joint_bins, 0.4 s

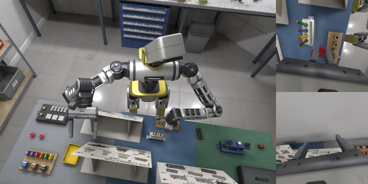R joints 84 55 -29 107 -120 104 32, 499 -338 487, 82 -4 -57, -5 -100 0, 89. L joints 52 36 -64 127 -110 101 -27, 309 85 99, -5 -14 -99, -95 31 0, 19. Torso joints 467. Base. Camera 767 -137 1229, -55 4 -84, 3 100 3

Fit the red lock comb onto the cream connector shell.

127 128 128 129 128 128 128 206 143 117 101 121 130 121 86 0 129 128 128 128
